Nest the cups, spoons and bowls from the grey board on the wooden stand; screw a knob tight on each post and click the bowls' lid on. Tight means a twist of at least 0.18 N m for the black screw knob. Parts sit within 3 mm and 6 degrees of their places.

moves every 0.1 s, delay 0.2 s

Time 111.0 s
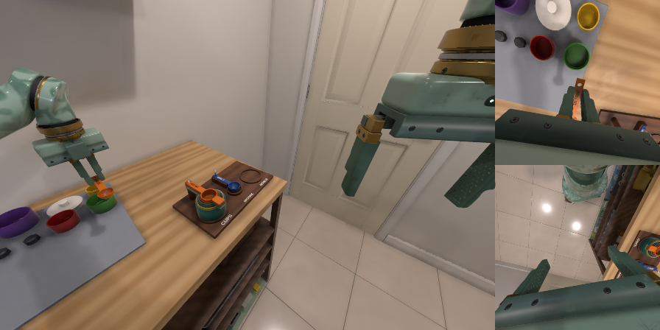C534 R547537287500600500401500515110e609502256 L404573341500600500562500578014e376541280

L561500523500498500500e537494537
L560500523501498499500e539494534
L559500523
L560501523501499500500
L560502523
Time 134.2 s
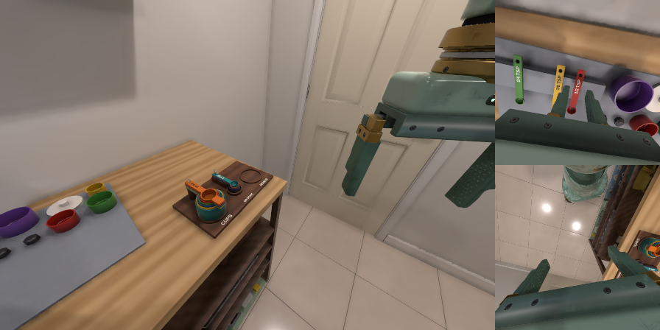C534 R547537286500600500401500515110e609502256 L321591302500600500568500574030e361545242

L499511500
L500508499
L500504500
L500502500
hold
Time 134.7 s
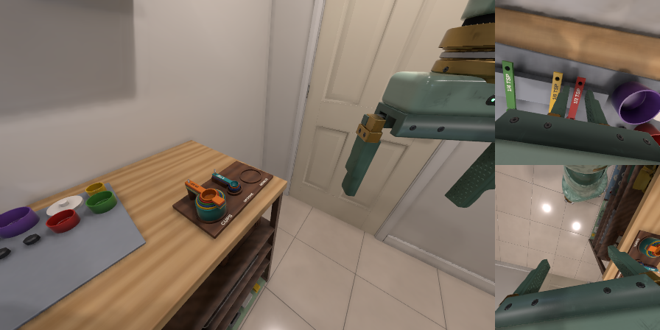C534 R547537286500600500401500515110e609502256 L319597302500600500568499574030e362546243

hold
L500500499500500500470
hold
hold
hold
L501498500
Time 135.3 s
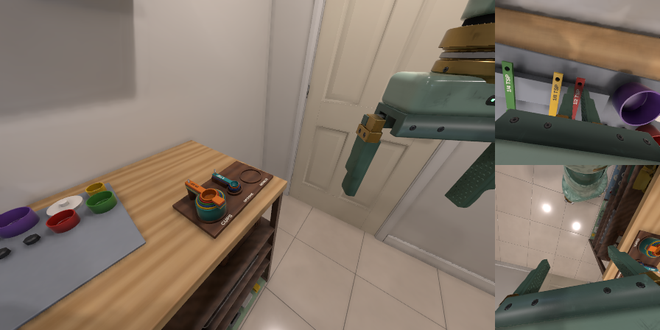C534 R547537286500600500401500515110e609502256 L319597302500600500568500574014e362546243

L501491500
L500484500
L500479499
L500478499
L500485500
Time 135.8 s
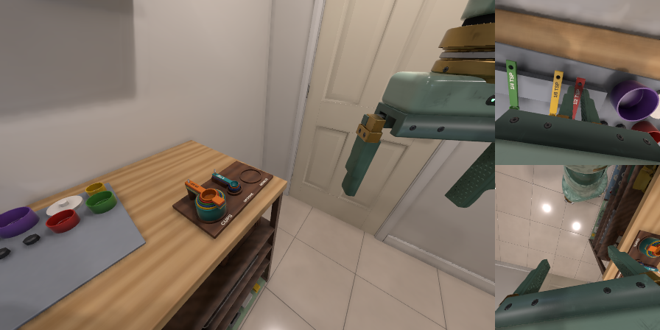C534 R547537286500600500401500515110e609502256 L320593302500600501568499574014e362545244

L500494500
hold
hold
L506488502
L513477505
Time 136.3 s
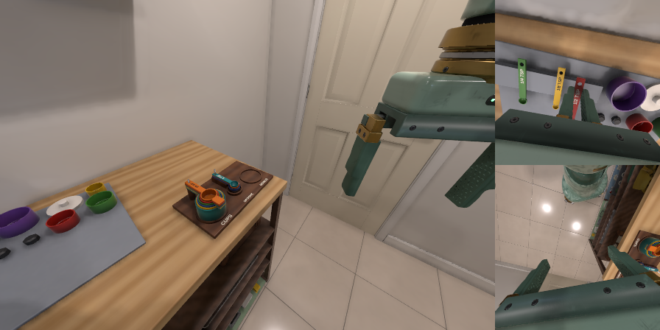C534 R547537286500600500401500515110e609502256 L319588302500600500568499574014e362544244

L526470510499500501500
L538469515
L549479519
L555491522500499499500
L558498523500498499500
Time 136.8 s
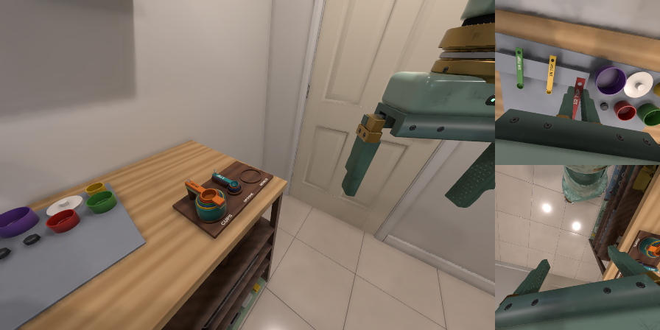C534 R547537286500600500401500515110e609502256 L332575308499600500567501574014e362543245

L559500523
L560501523499498499500
L559501524
L558500524500498499500
L558500523e508496529
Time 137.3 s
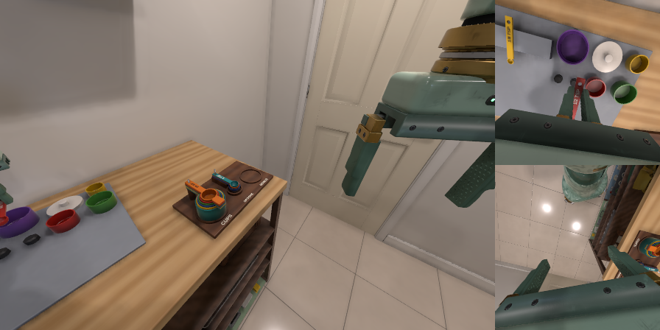C534 R547537286500600500401500515110e609502256 L360574319499600500565501576014e363543251

L559500523500499499500e510494530
L558499523500498499500e515496535
L558500524e518499537
L558500524500498499500
L557499523
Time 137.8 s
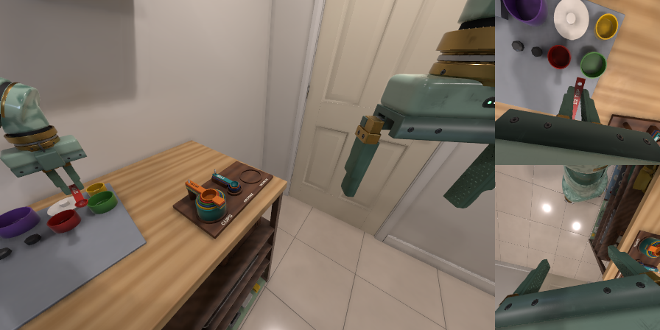C534 R547537287500600500401500515110e609502256 L394574333499600499563501578014e371541272

L558500524501499499500
L559500524501498500500
L558500524
L558500524e540494535
L557500524501499499500e542491531
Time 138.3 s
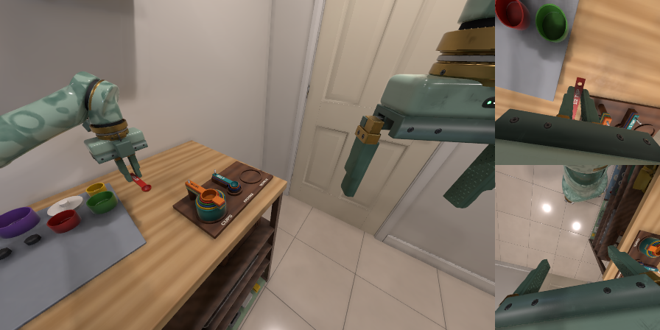C534 R547537287500600500401500515110e609502256 L426575346499600499560501580014e388541292

L558500524
L558501524
L557503524
L556505524
L547512520501499500500
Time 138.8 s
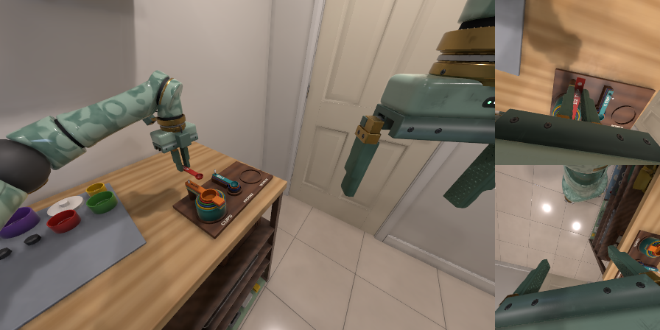C534 R547537287500600500401500515110e609502256 L453575358500600499559501581014e408538305

L536520515
L523523510
L512519506
L504511503
L500504501
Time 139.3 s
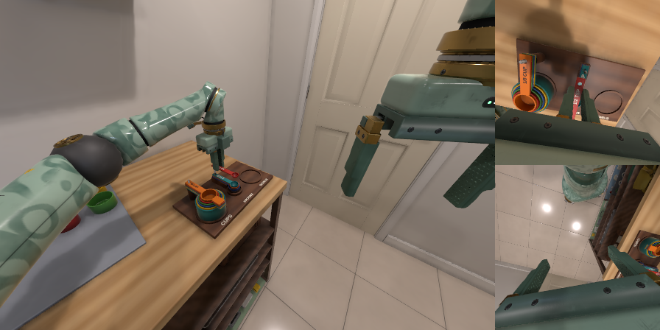C534 R547537287500600500401500515110e609502256 L476583367499600499558501581014e432541311

hold
hold
hold
L500499499
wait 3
L496500502
L493500505
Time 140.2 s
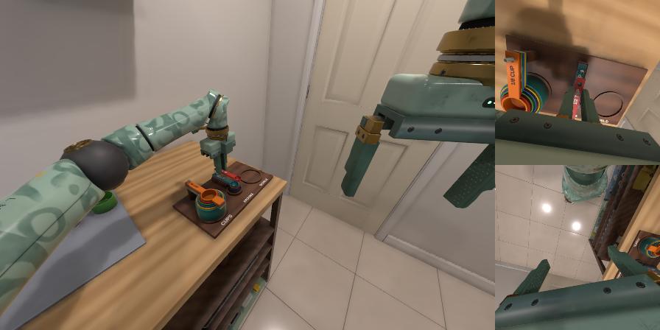C534 R547537287500600500401500515110e609502256 L477586368500600500559500581014e433543312

L492500506
L493500505500501500500
L495501503
L498502500
L500506499
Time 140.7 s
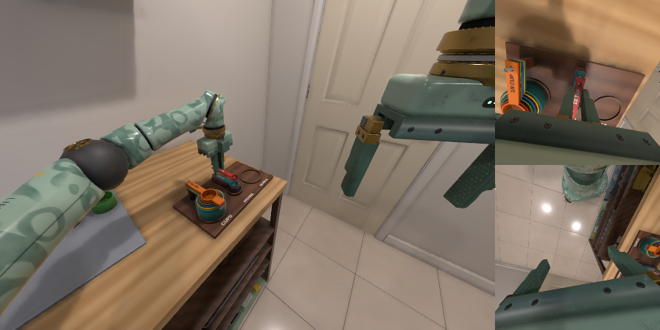C534 R547537287500600500401500515110e609502256 L474587370500600500559500581014e433543312

L500507499
L500505500
L500502500
hold
hold
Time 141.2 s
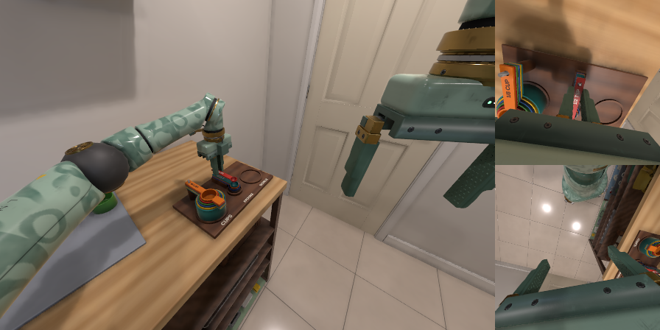C534 R547537287500600500401500515110e609502256 L474589370500600500559500581014e432544312

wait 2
L500500499500499500500
L500501499
L500503499
L500504499
L500504499
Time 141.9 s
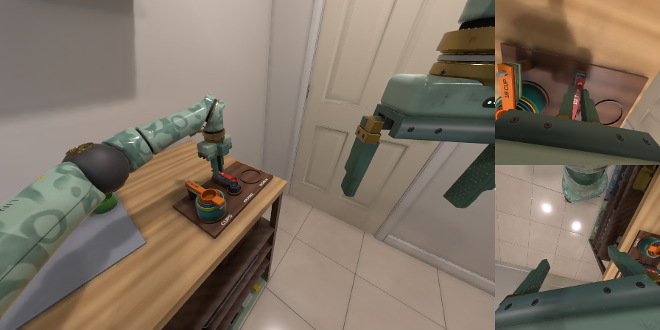C534 R547537287500600500401500515110e609502256 L474590370500600500559500581014e432545312

L500504500
L500504500
L500504499
L500503499
L500503500
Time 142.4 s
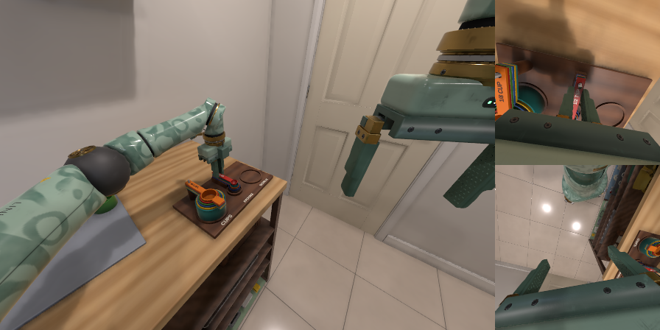C534 R547537287500600500401500515110e609502256 L474593370500600500558501581014e432546312

hold
L500501499
hold
hold
L500501499500500500516
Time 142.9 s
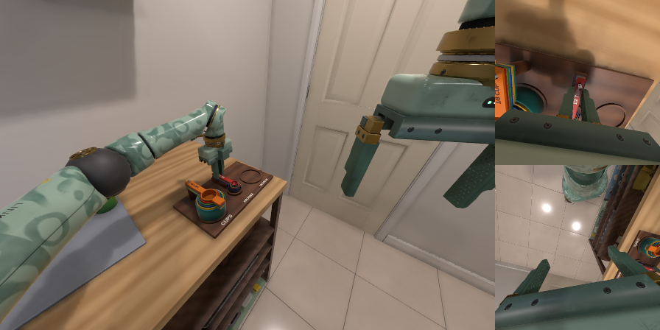C534 R547537287500600500401500515110e609502256 L474594370500600500558500581014e432547312

hold
hold
hold
L500492499
L500479500
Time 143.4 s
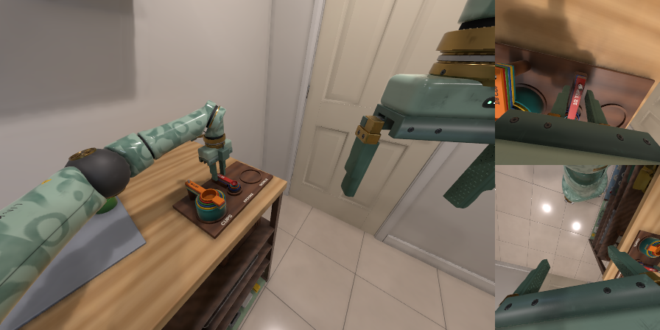C534 R547537287500600500401500515110e609502256 L474594370500600500559500581030e432547312

L495467497500500499500
L486457491
L471464483
L455481475
L446496471
